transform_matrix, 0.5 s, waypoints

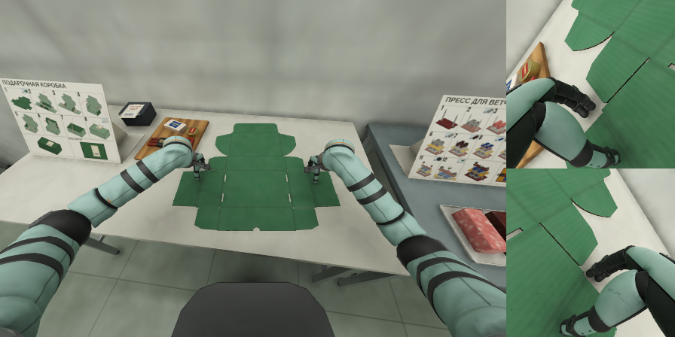R 543 -234 819, -12 -5 -99, 99 -1 -12, 62, tips 13 5 106, 18 77 107, 3 81 105. L 558 209 817, -12 6 -99, -99 0 12, 54, tips 13 -6 105, 18 -74 106, 4 -73 105. Base. Head 0 43. Camera 150 0 1346, 63 0 -78, 0 -100 0
right matrix: 0.004 0.992 -0.122 0.543 0.999 -0.011 -0.053 -0.234 -0.054 -0.122 -0.991 0.819; gripper: 0.062; thumb: 0.013 0.005 0.106; index: 0.018 0.077 0.107; middle: 0.003 0.081 0.105
left matrix: -0.010 -0.993 -0.120 0.558 -0.998 0.003 0.059 0.209 -0.058 0.121 -0.991 0.817; gripper: 0.054; thumb: 0.013 -0.006 0.105; index: 0.018 -0.074 0.106; middle: 0.004 -0.073 0.105
base: 0.000 0.000 0.000
head: -0.002 0.749

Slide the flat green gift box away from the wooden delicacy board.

right matrix: 0.005 0.993 -0.122 0.535 0.999 -0.011 -0.052 -0.234 -0.053 -0.122 -0.991 0.817; gripper: 0.071; thumb: 0.013 -0.002 0.105; index: 0.018 0.082 0.105; middle: 0.004 0.081 0.105
left matrix: -0.002 -0.992 -0.127 0.550 -0.999 -0.004 0.049 0.210 -0.049 0.127 -0.991 0.814; gripper: 0.013; thumb: 0.015 -0.038 0.098; index: 0.017 -0.053 0.103; middle: 0.004 -0.061 0.103
